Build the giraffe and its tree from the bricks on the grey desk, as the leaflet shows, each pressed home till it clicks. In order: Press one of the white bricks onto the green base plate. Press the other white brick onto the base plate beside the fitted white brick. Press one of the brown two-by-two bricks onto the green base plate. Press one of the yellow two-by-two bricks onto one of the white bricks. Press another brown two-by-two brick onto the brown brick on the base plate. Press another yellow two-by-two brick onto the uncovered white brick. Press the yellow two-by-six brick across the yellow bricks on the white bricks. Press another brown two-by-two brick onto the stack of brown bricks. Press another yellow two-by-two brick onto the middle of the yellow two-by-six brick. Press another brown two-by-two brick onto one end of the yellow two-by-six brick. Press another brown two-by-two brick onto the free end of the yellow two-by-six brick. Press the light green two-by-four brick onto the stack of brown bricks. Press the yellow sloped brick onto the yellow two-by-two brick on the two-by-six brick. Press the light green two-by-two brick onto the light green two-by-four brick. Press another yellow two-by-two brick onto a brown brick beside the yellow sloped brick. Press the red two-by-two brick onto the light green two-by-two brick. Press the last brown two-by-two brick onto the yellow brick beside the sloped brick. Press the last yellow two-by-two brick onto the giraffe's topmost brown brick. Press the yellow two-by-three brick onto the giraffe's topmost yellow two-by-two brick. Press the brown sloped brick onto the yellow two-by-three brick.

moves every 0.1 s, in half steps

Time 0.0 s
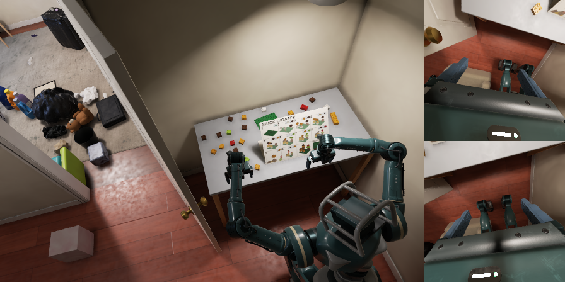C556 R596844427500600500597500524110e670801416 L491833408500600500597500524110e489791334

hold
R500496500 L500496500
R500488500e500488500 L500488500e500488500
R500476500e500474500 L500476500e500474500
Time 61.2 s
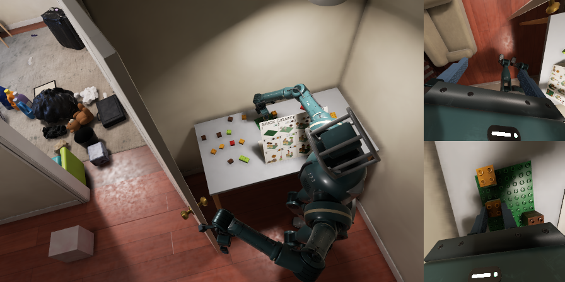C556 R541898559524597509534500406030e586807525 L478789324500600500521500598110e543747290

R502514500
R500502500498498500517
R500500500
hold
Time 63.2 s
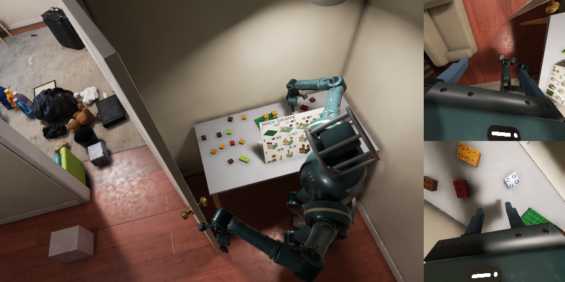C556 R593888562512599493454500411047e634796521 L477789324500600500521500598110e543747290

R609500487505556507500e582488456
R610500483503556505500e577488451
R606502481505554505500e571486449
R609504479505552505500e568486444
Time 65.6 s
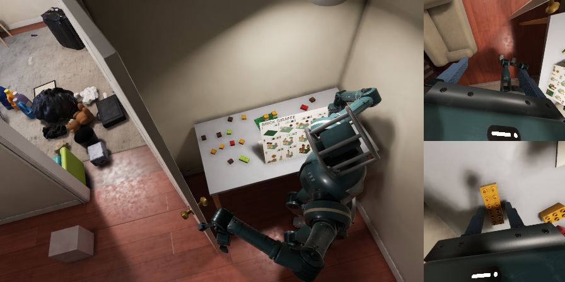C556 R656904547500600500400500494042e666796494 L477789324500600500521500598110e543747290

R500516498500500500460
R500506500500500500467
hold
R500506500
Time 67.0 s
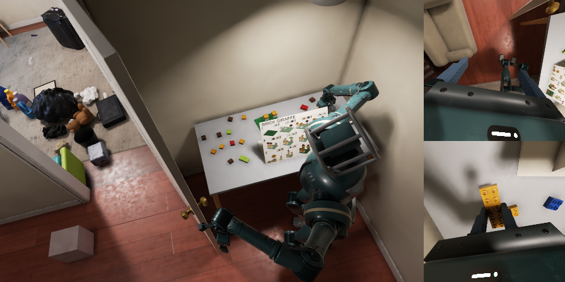C556 R633891550501600500411501454030e662787500 L477789324500600500521500598110e543747290

R388480517500444500500e463502541
R388484517500442502500e456508546
R388488517500440502500e455510543
R388488517500440502500e450518545
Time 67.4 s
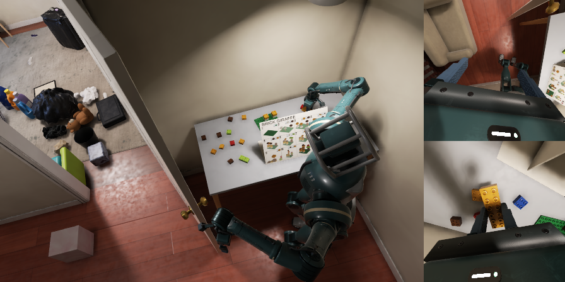C556 R610887553500600500438500422030e653788508 L477789324500600500521500598110e543747290

R388490515500440500500e444522546
R388490517500442500500e438522545
R388494517500442500500
R386494516500442502500
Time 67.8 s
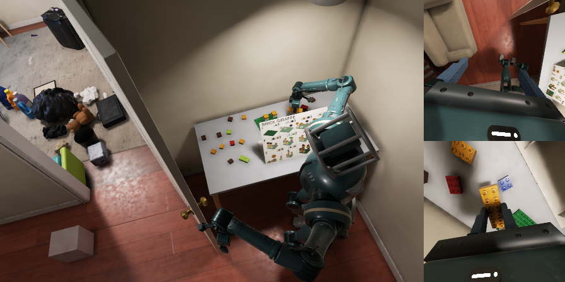C556 R587885557500600500476500403030e640793518 L477789324500600500521500598110e543747290

R388496517500444500500
R390500517500448500500
R388504517500450500500
R390508515500454502500
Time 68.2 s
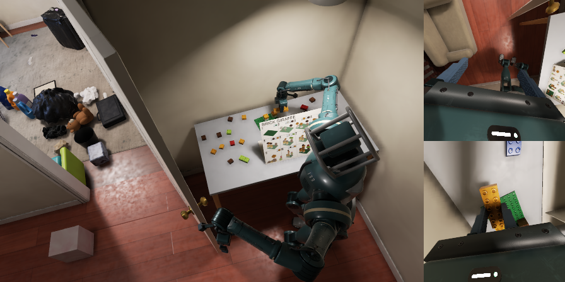C556 R564885560500600499514499401030e622797525 L477789324500600500521500598110e543747290

R407516511500462502500
R432524509502474500500
R463524506502488500500
R487518504500496500500
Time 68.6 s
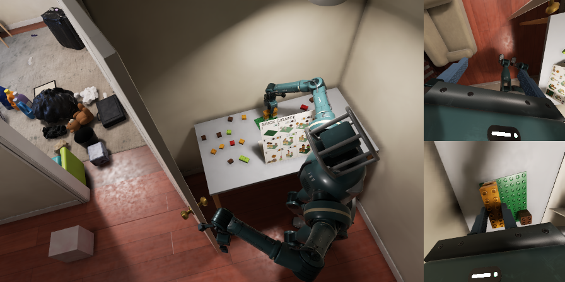C556 R548889561500600500534500406030e608801527 L477789324500600500521500598110e543747290

R500510502
R500506500
hold
R500502500
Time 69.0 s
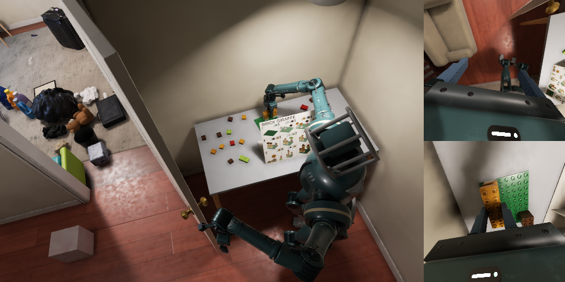C556 R548891562500600499534499406030e607802527 L477789324500600500521500598110e543747290

hold
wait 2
R502506498
R505510497
R502512498502500498500
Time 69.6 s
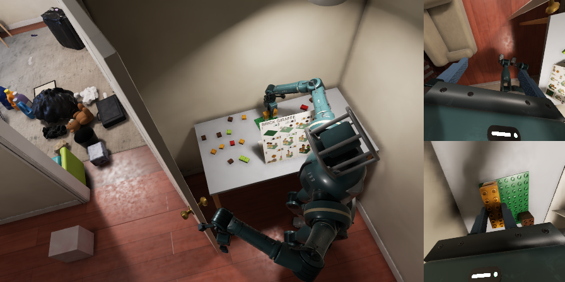C556 R549892561500600499534499406030e607802527 L477789324500600500521500598110e543747290

R500512500
R500510500
R502508500
hold
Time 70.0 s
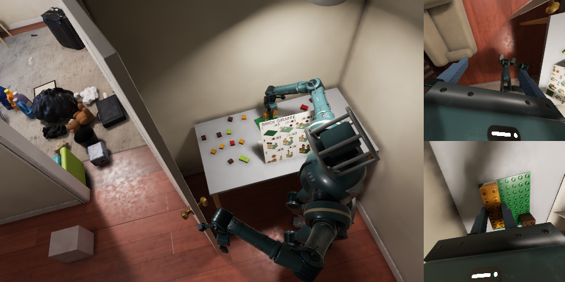C556 R549893561500600500534500406030e606802527 L477789324500600500521500598110e543747290

hold
hold
R500512500
R500518500
R502524500
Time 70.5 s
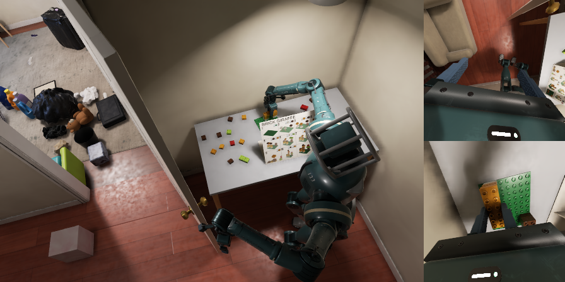C556 R549894561500600501534501406030e606803527 L478789324500600500521500598110e543747290

R502530500
R502528500498500500500
R502524500
R502514500
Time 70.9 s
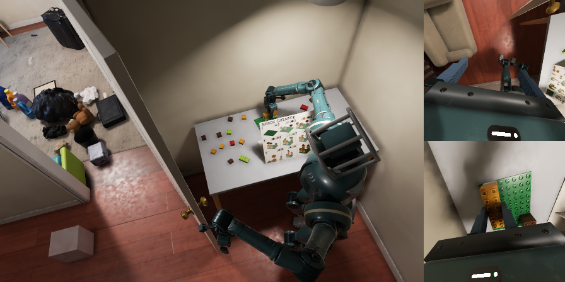C556 R549894561499600500534500406030e605803527 L478789324500600500521500598110e543747290

R502502500498500498517
R500500500
hold
R500498498500500500500
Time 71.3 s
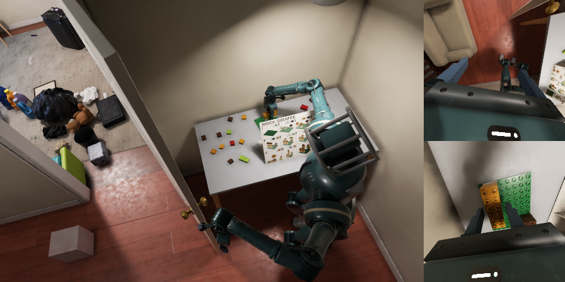C556 R549894561500600500534500406047e605803527 L477789324500600500521500598110e543747290

hold
hold
hold
hold
R500484500
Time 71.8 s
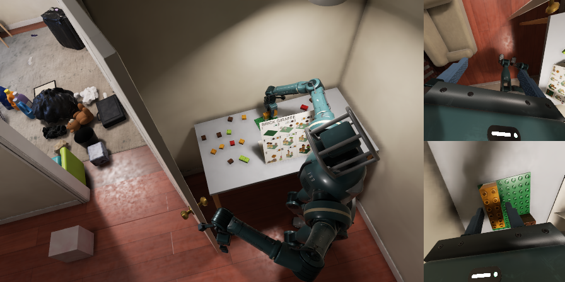C556 R549894561500600500534500406047e606803527 L477789324500600500521500598110e543747290

R504468503
R532456513503498496500
R565458525504496488500
R592468535504496485500
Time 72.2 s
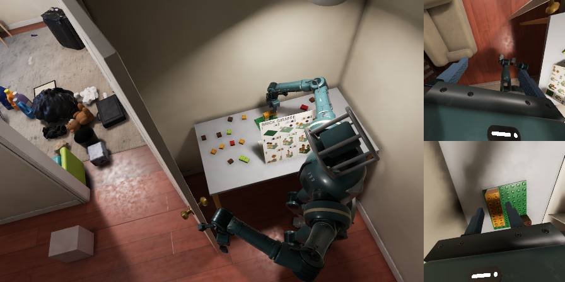C556 R555887564504600501536500407047e612800527 L477789324500600500521500598110e543747290

R601482538506496485500
R609492542507496483500
R609496542507494481500
R609500542507494481500e536496492 Le498500500
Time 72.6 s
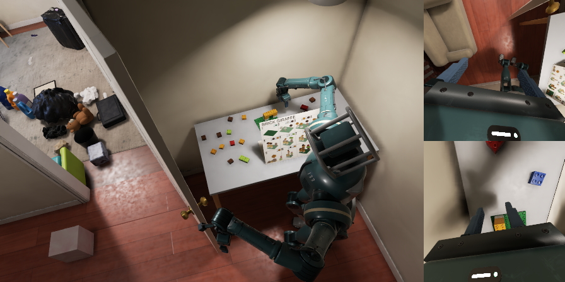C556 R577884572515599506539500408047e621797525 L477789324500600500521500598110e543747290

R607502541509494481500
R607502541509494481500
R609504542509494481500
R607508543509494481500
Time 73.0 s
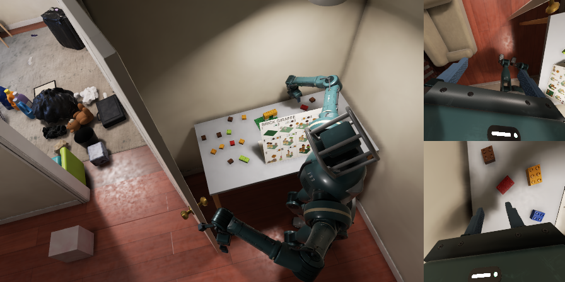C556 R599885581528595513543500410047e628796524 L477789324500600500521500598110e543747290

R607510543509494481500
R605516541509496483500
R599522538506496485500
R578534531506496489500
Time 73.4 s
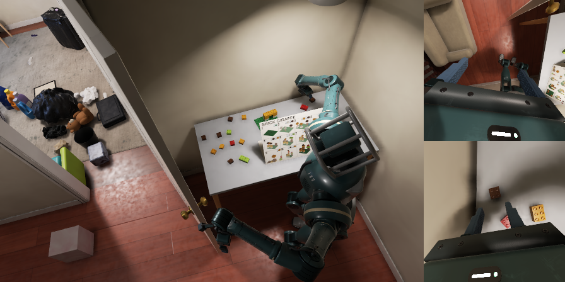C556 R621888590538590520546500411047e628795523 L477789324500600500521500598110e543747290

R555540523505496493500
R528532515503498496500
R509520506
R500512500
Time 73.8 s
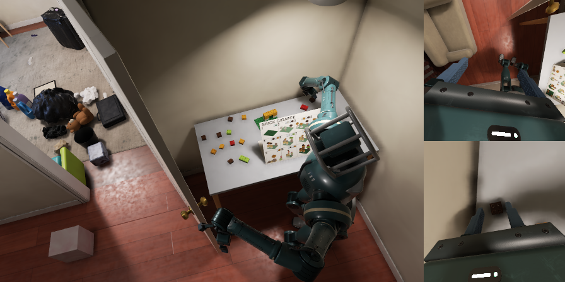C556 R628895593541588522547500412047e623798525 L477789324500600500521500598110e543747290

hold
R500502500
hold
hold
R498518500
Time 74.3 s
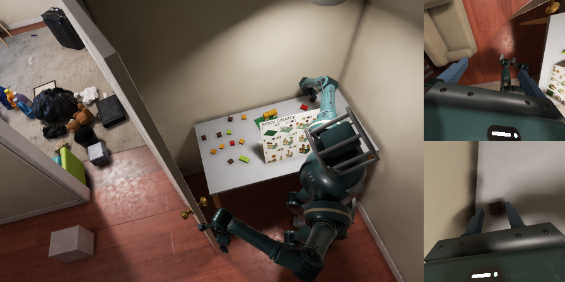C556 R629896593541588522547500412047e622798525 L477789324500600500521500598110e543747290

R498536500
R498544500500500498500
R500540500500500498460
R500528500500500500460
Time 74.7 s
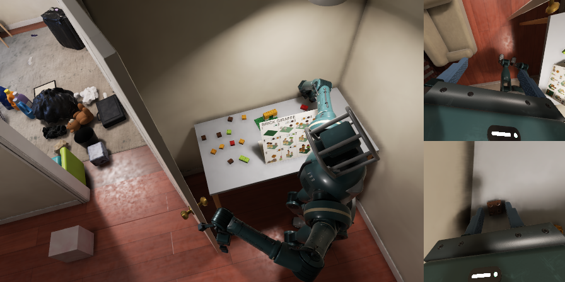C556 R628904593542588522547500412042e614803527 L477789324500600500521500598110e543747290

R500516500500500500460
R500506500500500500467
R498506500
hold
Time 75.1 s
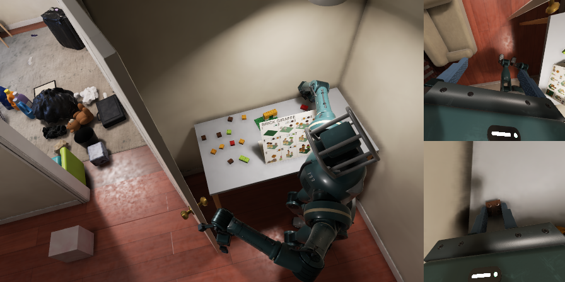C556 R628905593542588522547500412030e613805527 L477789324500600500521500598110e543747290

hold
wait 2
R498490498
R493472495
R473450481500502500500
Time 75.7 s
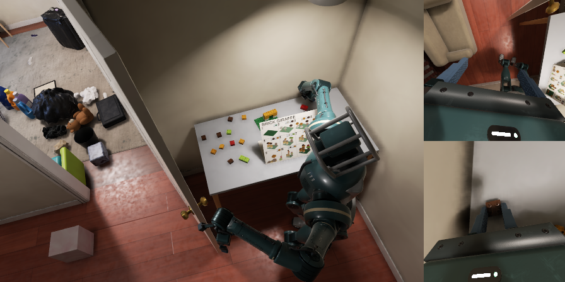C556 R628903593542588522547500412030e616802526 L477789325500600500521500598110e543747290

R445440463500504500500
R422446453500504500500
R413458450500504500500
R408468445500504500500
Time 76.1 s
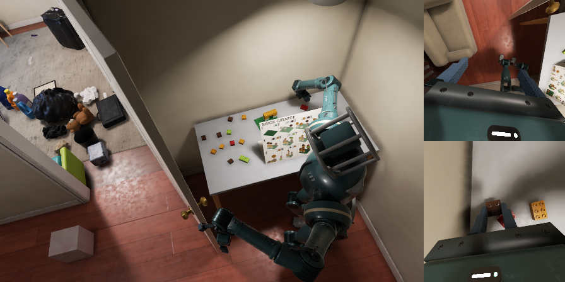C556 R614892584542588521545500411030e626796524 L477789324500600500521500598110e543747290

R406474442500504500500
R404480440500504500500
R404486440498506500500
R404488442
